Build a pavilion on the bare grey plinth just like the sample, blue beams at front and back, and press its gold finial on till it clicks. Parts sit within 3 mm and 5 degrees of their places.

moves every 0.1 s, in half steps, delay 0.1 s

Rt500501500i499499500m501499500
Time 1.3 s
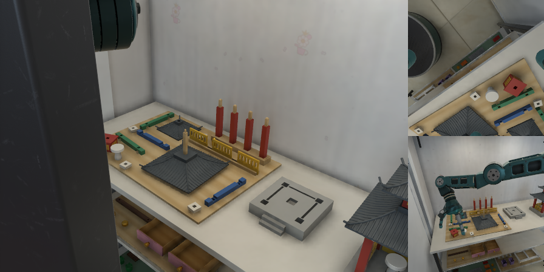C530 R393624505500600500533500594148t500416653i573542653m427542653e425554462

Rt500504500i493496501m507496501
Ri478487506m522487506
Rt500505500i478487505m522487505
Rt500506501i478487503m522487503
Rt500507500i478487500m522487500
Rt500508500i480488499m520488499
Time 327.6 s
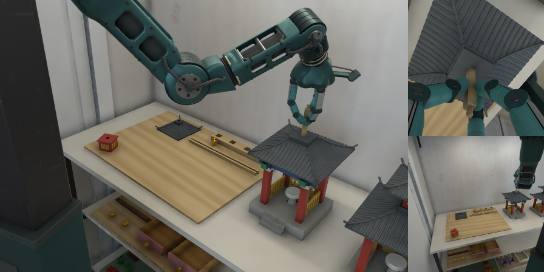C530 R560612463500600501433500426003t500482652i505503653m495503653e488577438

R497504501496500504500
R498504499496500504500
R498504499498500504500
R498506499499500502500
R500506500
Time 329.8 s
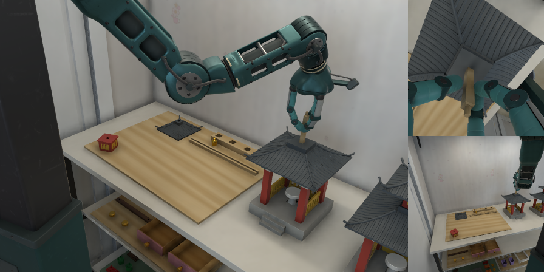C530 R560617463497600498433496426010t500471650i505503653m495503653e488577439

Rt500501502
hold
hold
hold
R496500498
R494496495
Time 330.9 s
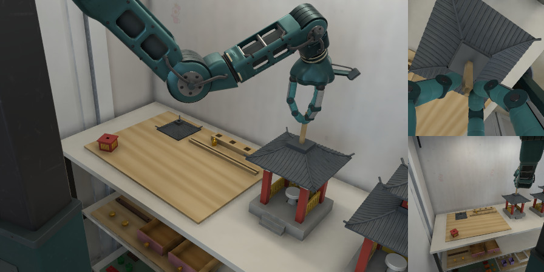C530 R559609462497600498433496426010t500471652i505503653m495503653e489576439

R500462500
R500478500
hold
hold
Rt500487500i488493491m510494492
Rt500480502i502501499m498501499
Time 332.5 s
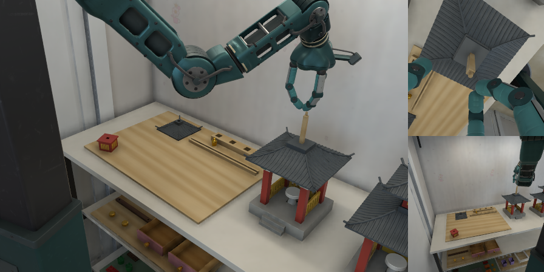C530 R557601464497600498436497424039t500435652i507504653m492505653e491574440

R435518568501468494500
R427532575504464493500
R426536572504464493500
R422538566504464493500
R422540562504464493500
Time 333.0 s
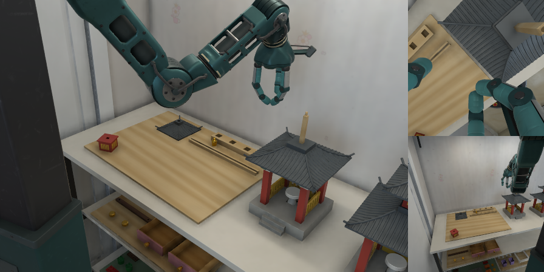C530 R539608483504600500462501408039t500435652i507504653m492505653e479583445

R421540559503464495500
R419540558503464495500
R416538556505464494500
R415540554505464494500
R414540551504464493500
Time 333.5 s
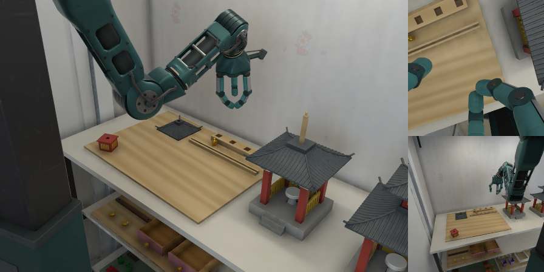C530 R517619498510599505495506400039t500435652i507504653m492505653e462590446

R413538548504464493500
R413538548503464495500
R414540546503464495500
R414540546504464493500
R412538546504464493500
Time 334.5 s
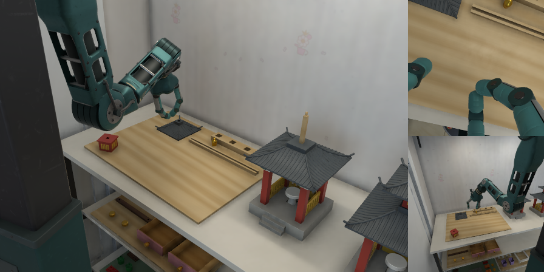C530 R467641525516597520563506423039t500435652i507504653m492505653e440596441

R407540534504464496500
R404538530504464493500
R403538528504464493500
R402538525504464496500
R402540521504464496500
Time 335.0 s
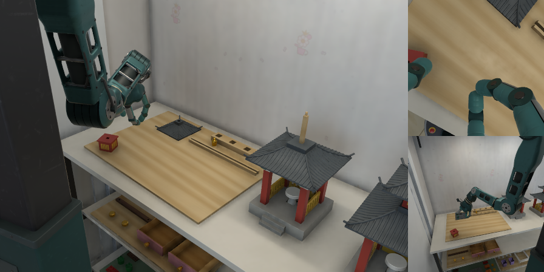C530 R443651532514595527584503446039t500435652i507504653m492505653e437596442

R407542516503466495500
R419542513503470495500
R449540508501482498500
R477536502502492501500
R493522501
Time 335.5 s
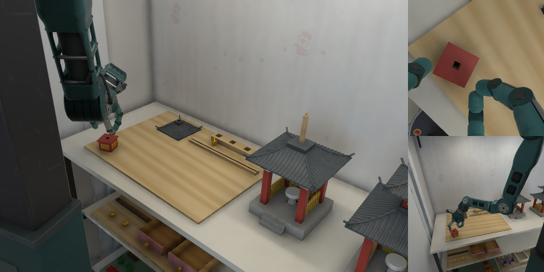C530 R423663536511594532595500468039t500435652i507504653m492505653e434595447

hold
hold
hold
R506516510
R513532520498500499500
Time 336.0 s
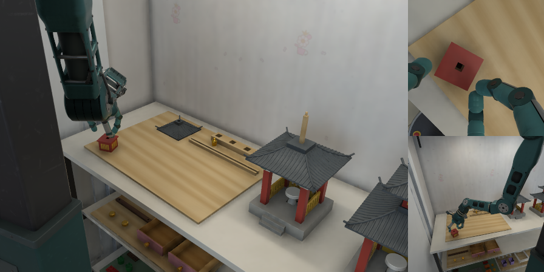C530 R423664536511594533595500468039t500435652i507504653m492505653e434595447

R511538519
R505538512
R501540503
R499538497
R496524500
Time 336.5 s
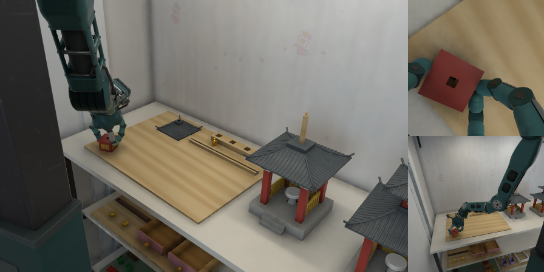C530 R425675539511594532595499468039t500435652i508504653m492505653e434593455

R495512502
R495504502
R497500501
hold
hold
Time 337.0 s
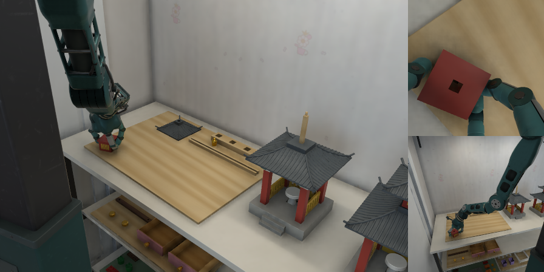C530 R424677540511594532595499468039t500435652i508504653m492505653e434592457

Rt500508501i497498500m503498500
Rt500511501i496498500m504498500
Rt500509500
Rt500502499i497498498m503498498
Rt500507500i489494493m511494493
Rt500514499i482490487m518490487
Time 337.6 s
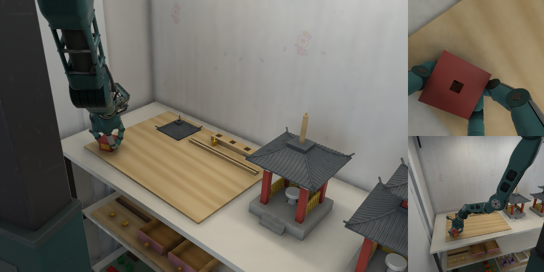C530 R424677540511594532595499468030t500444652i506504653m494504653e434592457

Rt500518499i478487484m522487484
Rt500517498m521488484
Rt500518498i477487484m523487484
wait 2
R500494500
R504486500
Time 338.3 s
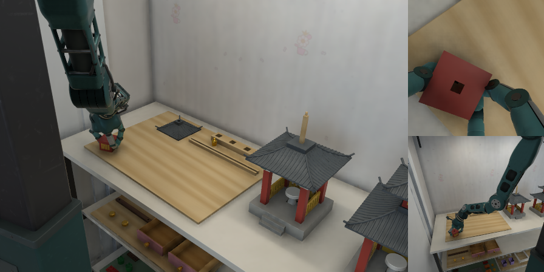C530 R424677540511594532595499468028t500446652i506503653m495503653e434592457

R522468496500508500500
R547448492500516500500
R568442485499524502500
R586444480498532499500
R593448475498536499500
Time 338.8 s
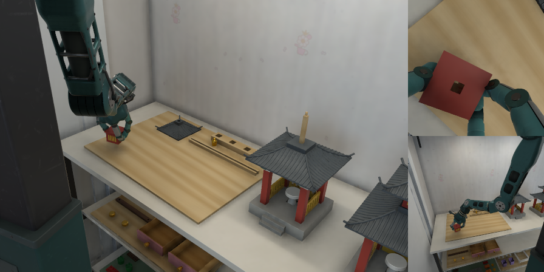C530 R435666537515594530590500456028t500446652i506503653m495503653e437595448

R594450473498536499500
R593452471498536499500
R591452470499536497500
R591450465499536497500
R590452462498536499500
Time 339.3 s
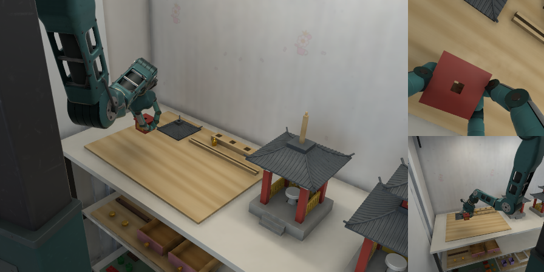C530 R461652529524594523570499428028t500446652i506503653m495503653e439596441

R589452460498538499500
R588450459498538499500
R587450456499538497500
R588450454499538497500
R586450454498536499500
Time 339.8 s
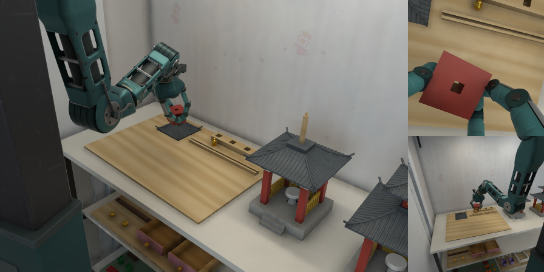C530 R485639517530595513541499409028t500446652i506503653m495503653e441596439

R584450453498536499500
R585450451496536498500
R585450451496536498500
R583448450498538499500
R581450449498538499500
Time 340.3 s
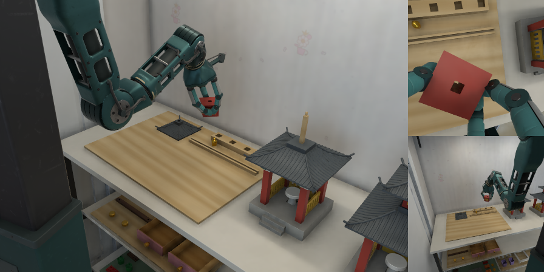C530 R506626505532595502512498401028t500446652i506503653m495503653e447595442

R581450446498536499500
R581450445498536499500
R578450443498536499500
R576450442498536499500
R576450437498536499500
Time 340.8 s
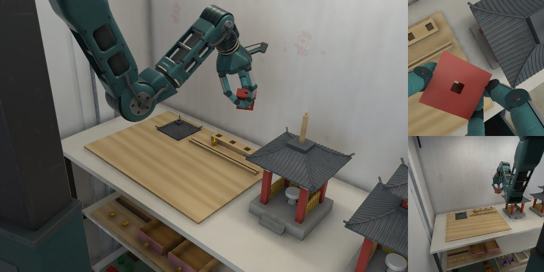C530 R528613490531595490477497403028t500446652i506503653m495503653e459591446

R573450434498536499500
R570452432498536499500
R569456429496536498500
R565464428498534499500
R558476433498532499500
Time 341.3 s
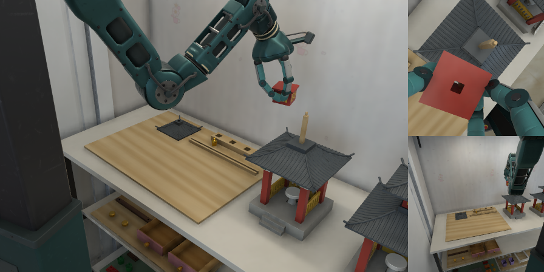C530 R548600472526594479446496416028t500446652i506503653m495503653e475584447

R539500453498522499500
R520518474499512497500
R504518491
R500506500
R499500502
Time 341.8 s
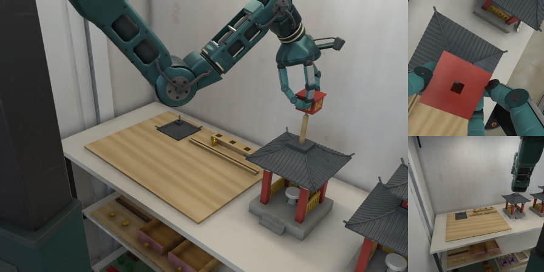C530 R557600460522594474432496427028t500446652i506503653m495503653e480582445

hold
hold
R496502498499502502500
R494502499
R496504500499502502500
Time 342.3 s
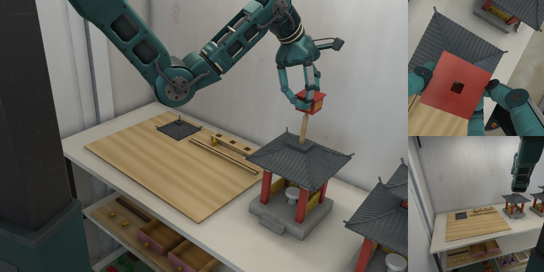C530 R557600460521594473431495428028t500446652i506503653m495503653e480582445

R497508501
R500510500
R500514500
R500526500
R500538500
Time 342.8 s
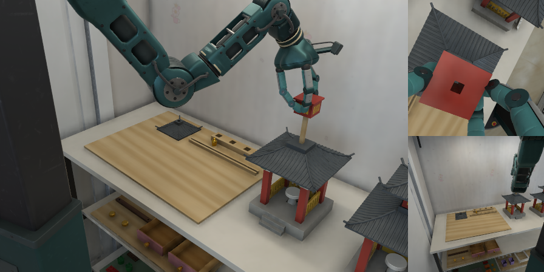C530 R556603460520594473431494428028t500446652i506503653m495503653e479583444

R500544500
R498546499
R498544499
R500546500
R500546500
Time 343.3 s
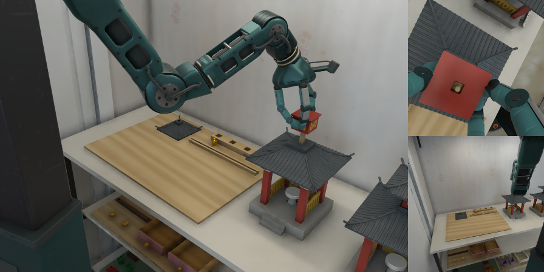C530 R556614460520594473431494428028t500446652i506503653m495503653e475585443

R500542500
R498528499
R498514499
R500506500
hold
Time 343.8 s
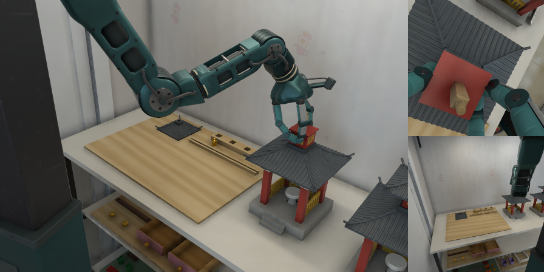C530 R556623460521594473431494428028t500446652i506503653m495503653e472587442

hold
Rt500487499
Rt500485498
Rt500485498
Rt500492500
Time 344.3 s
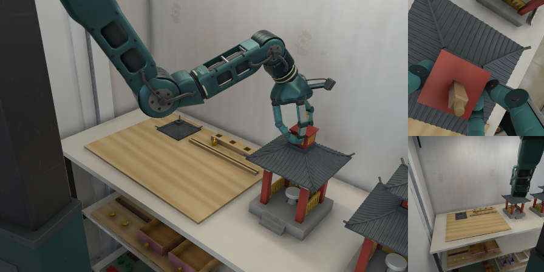C530 R556624460521594473431495428035t500434651i505503653m495503653e472587442

Rt500499502
Rt500504502
hold
Rt500503500
hold
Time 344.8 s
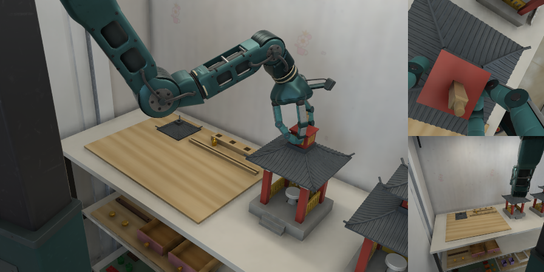C530 R556624460520594473431494428036t500433653i505503653m495503653e472587442

hold
R496500498
R494498495
R496484496
R498466499
R500454500
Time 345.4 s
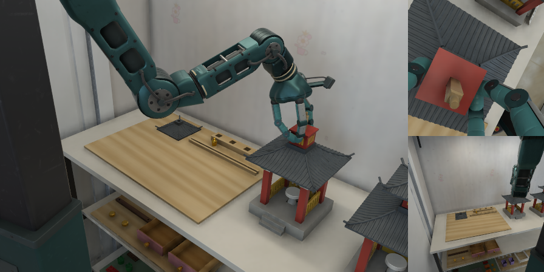C530 R555620459521594473431495428035t500434652i505503653m495503653e472587442

R500448500
R500444500
R500446500
R500452500
R500460500
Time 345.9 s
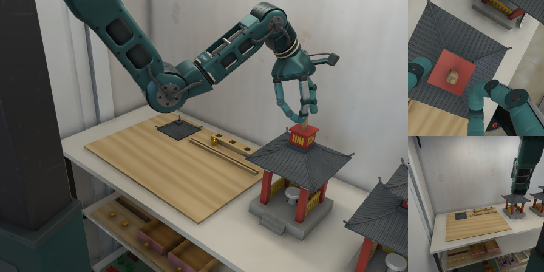C530 R555607459521594473431495428036t500434652i505503653m495503653e476584443

R500476500
hold
hold
Rt500516500i496498496m504498496
Rt500518500i502501499m498501499
Rt500517500
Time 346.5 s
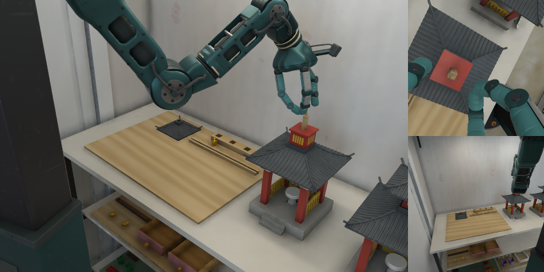C530 R555603459521594473431494428031t500443653i506503653m494503653e478583444

Rt500511500
hold
hold
hold
hold
hold
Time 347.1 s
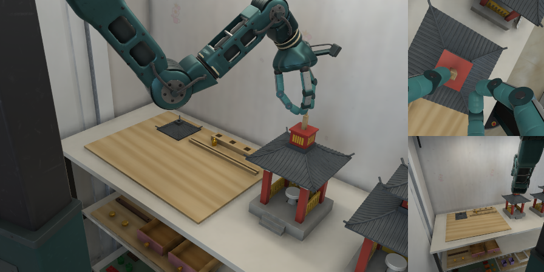C530 R555603459521594473431494428024t500457653i508504652m492504652e478583444

R490484515500494500500
R478470531501488503500
R461470556501478503500
R448480577500470504500
R441486587502466505500
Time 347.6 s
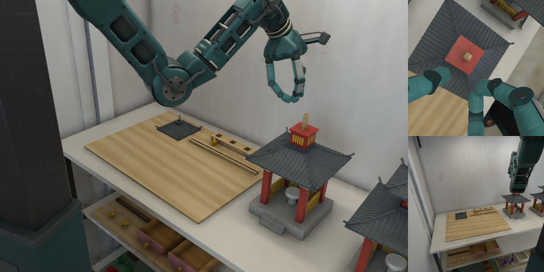C530 R547598471523595477443493418024t500457652i508504652m492504652e477583448

R440490589502466505500
R441494587502466505500
R441494587501466507500
R442494585501466507500
R443494588502464505500
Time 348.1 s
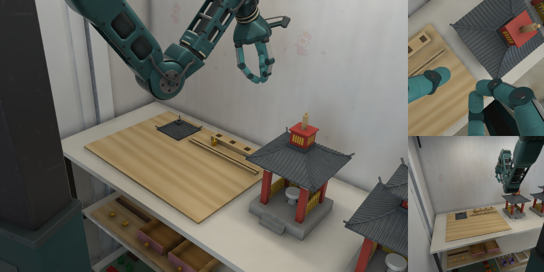C530 R531595495524596485472492404024t500457652i508504652m492504652e473582457

R442494589504464506500
R440492589504466506500
R441492587502466505500
R441492587502464505500
R441494587502466505500
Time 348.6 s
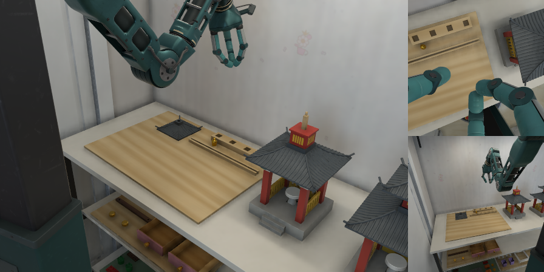C530 R517594517523597493502493400024t500457652i508504652m492504652e470580465

R443494588502466505500
R443492588504466506500
R443492588504464506500
R441492587502464505500
R441492587502466505500
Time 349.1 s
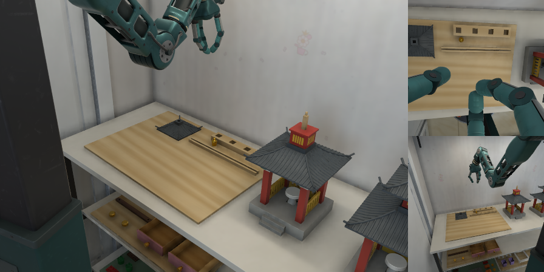C530 R501592541519598502535495406024t500457652i508504652m492504652e467574477

R441492587504466506500
R441494587504464506500
R443496588502464505500
R444498584502466505500
R456506565503474504500
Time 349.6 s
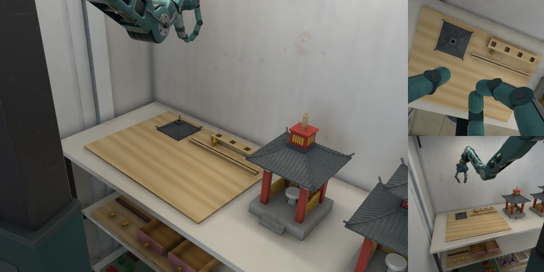C530 R484591564513599507564498423024t500457652i508504652m492504652e464562491

R471514544503484504500
R487510522504492502500
hold
hold
hold
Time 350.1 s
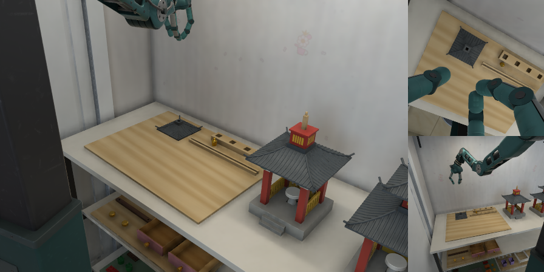C530 R479592573510599510572500430024t500457652i508504652m492504652e462556496

hold
R500506500
R500514500e502512501
R500522500e502522501
R501530498e502530501
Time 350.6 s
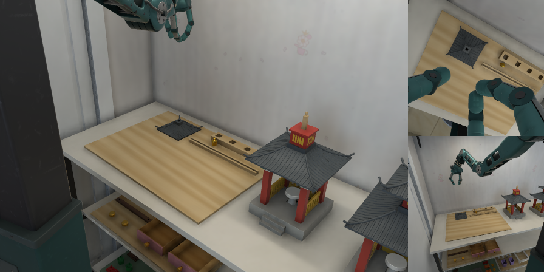C530 R479595573510599510572500430024t500457652i508504652m492504652e462557496

R500536500e500534500
R500546500e500538500
R500544500e500538500
R500540500e500538500
R500536500e502538501
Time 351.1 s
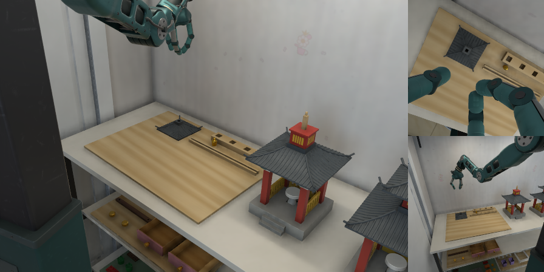C530 R479605573510599510572500430024t500457652i508504652m492504652e462566496

R500538500e502538501
R500536500e502536501
R500534500e502536501
R498538499e500538500
R498536499e502536501
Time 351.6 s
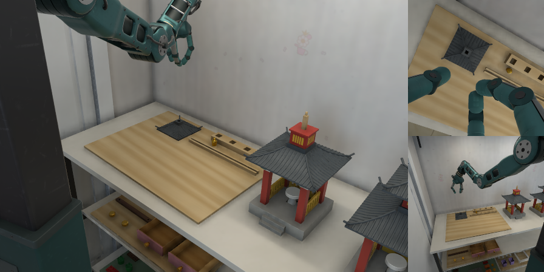C530 R479616573510599510572500430024t500457652i508504652m492504652e462577496

R500536500e502534501
R500536500e502534501
R500534500e502534501
R500534500e502536501
R500536500e502536501
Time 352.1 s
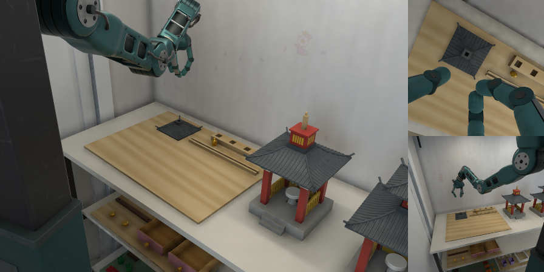C530 R479626573510599510572500430024t500457652i508504652m492504652e462588496

R500534500e502536501
R500538500e502538501
R500538500e502538501
R501538498e502538501
R501536498e502536501
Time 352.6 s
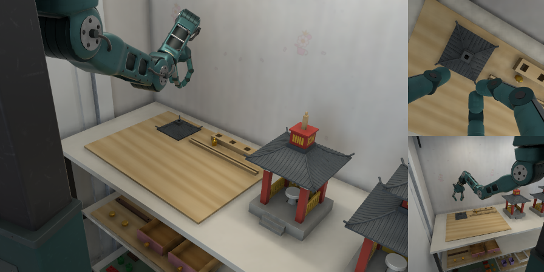C530 R479636573510599510572500430024t500457652i508504652m492504652e462597496

R500536500e502536501
R500536500e501536503
R500538500e502538501
R500538500e502538501
R500538500e500538500
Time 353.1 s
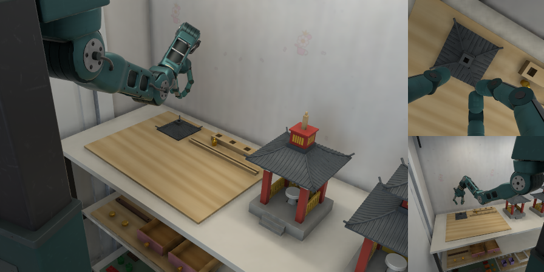C530 R479647573510599510572500430024t500457652i508504652m492504652e462609496

R498538499e500536500
R498534499e500534500
R500532500e501532503
R500532500e501534503
R500530500e501534503
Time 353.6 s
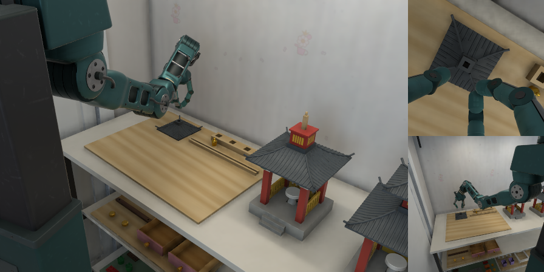C530 R479655573510599510572500430024t500457652i508504652m492504652e462617496

R500524500e503532504
R500516500e503522504
Re501510503
hold
hold
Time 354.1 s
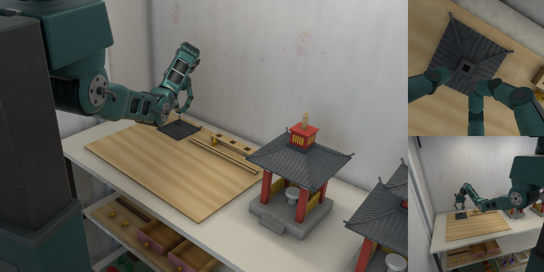C530 R479660573510599510571500430024t500457652i508504652m492504652e462623496

hold
R504520502499500502500
R505536503
R508544502
R508546502
R504544502
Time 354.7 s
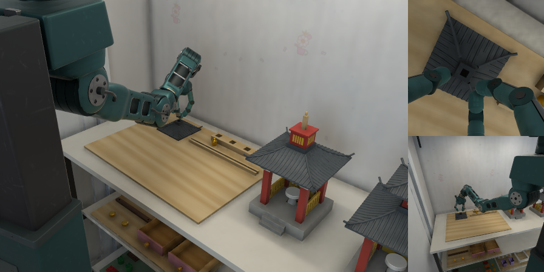C530 R480666573509599510572500430024t500457652i508504652m492504652e462624496

R502536501
R496522503
R496510504
R496502504
hold
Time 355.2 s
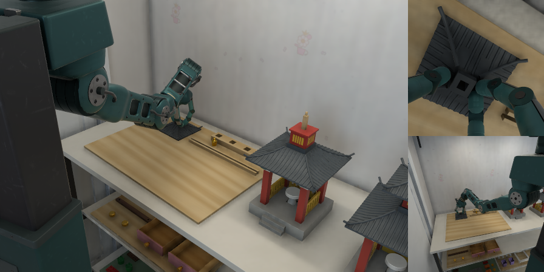C530 R480674574509599510571500430024t500457652i508504652m492504652e462625495

Rm501500500
Rm501499501
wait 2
Rt500505500i496498500m503498499
hold
Rt500505500m503498499
